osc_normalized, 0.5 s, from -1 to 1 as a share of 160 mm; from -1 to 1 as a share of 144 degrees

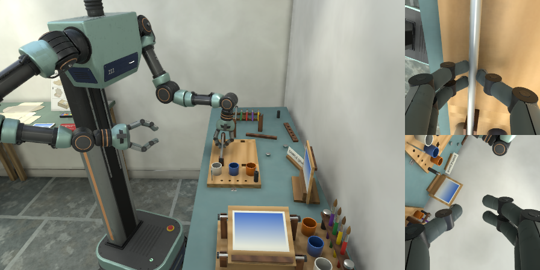R 344 -182 310, 70 69 -19, -23 47 85, 26, tips 0 -22 146, 12 21 147, -12 21 147. L 477 201 67, -15 -4 -99, 96 24 -16, 6, tips 0 12 145, 12 -11 146, -12 -11 147. Base. Camera 843 -909 767, -34 81 -48, 93 36 -6

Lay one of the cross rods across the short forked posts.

[0.000, 0.000, 0.000, 0.000, 0.000, 0.000, 0.59, 0.000, 0.000, 0.000, 0.000, 0.000, 0.000, 0.000, 0.000, 0.000, 0.000, 0.000, 0.000, 0.000, 0.000, 0.000, 0.67, 0.000, 0.175, 0.068, 0.000, -0.141, 0.045, 0.000, -0.147, 0.048, 0.000, 0.000, 0.000]
